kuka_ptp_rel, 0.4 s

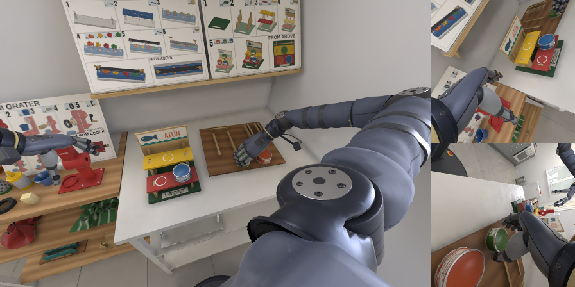R joints 59 103 -93 99 147 -50 -138, 345 -486 50, 42 0 -91, 0 100 0, 73, tips 15 3 124, 21 91 126, 4 91 125, -13 92 121, -27 92 108. L joints 80 23 -68 78 88 -70 -18, 607 17 213, 0 0 -100, -37 93 0, 96, tips 15 12 123, 21 -106 124, 4 -106 125, -13 -107 122, -28 -104 102. Torso joints 738. Base. Head -45 44. Camera 108 -58 593, 51 -51 -70, -71 -71 0

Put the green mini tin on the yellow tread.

R: PTP_REL {A1 -0.28, A2 -2.59, A3 -1.51, A4 -2.23, A5 1.17, A6 1.28, A7 -1.80}
R: GRIP(73.4)
L: PTP_REL {A1 0.00, A2 0.06, A3 0.01, A4 0.12, A5 -0.01, A6 0.00, A7 0.06}
